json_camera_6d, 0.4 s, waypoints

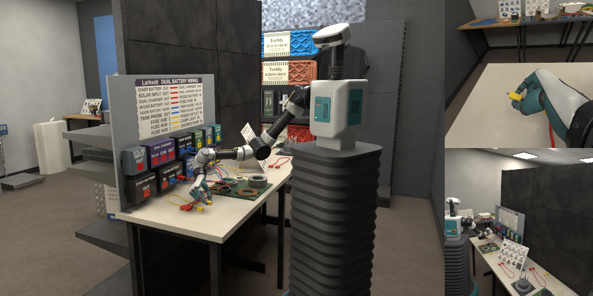R -67 245 1488, 52 82 -24, -64 18 -75, 5, tips 15 32 124, 17 59 125, 7 46 62, -10 43 56, -22 42 51. Base. Camera 1453, -2 -98 -21
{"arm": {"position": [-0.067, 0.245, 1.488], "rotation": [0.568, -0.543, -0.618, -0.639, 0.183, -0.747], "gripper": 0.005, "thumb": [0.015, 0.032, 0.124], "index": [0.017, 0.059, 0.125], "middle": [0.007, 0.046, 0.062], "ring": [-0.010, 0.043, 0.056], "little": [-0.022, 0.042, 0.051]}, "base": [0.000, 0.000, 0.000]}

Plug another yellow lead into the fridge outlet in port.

{"arm": {"position": [-0.022, 0.259, 1.444], "rotation": [0.567, -0.544, -0.618, -0.639, 0.183, -0.747], "gripper": 0.000, "thumb": [0.017, 0.043, 0.121], "index": [0.018, 0.048, 0.122], "middle": [0.006, 0.045, 0.063], "ring": [-0.010, 0.043, 0.056], "little": [-0.021, 0.042, 0.051]}, "base": [0.000, 0.000, 0.000]}
